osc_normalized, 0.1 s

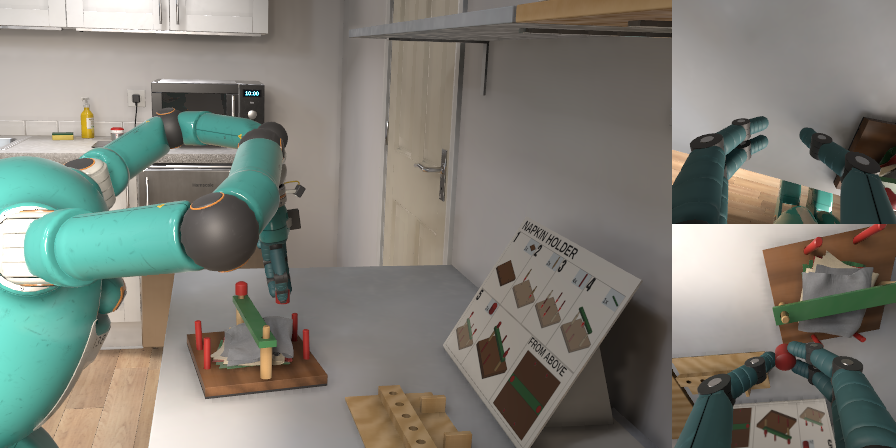R 444 -147 177, 15 5 -99, 1 100 5, 12, tips 0 -16 145, 12 12 146, -12 15 146. L 471 290 144, -1 0 -100, 26 -97 -1, 34, tips 0 26 146, 12 -25 147, -12 -25 146. Base. Camera 295 -1336 559, 19 96 -22, 98 -19 3

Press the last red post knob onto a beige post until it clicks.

[-0.031, 0.004, -0.004, 0.000, 0.000, 0.000, 1.00, 0.000, 0.000, 0.000, 0.000, 0.000, 0.000, 0.000, 0.000, 0.000, 0.000, 0.000, 0.000, 0.000, 0.000, 0.000, 0.46, 0.000, 0.000, 0.000, 0.000, 0.000, 0.000, 0.000, 0.000, 0.000, 0.000, 0.000, 0.000]
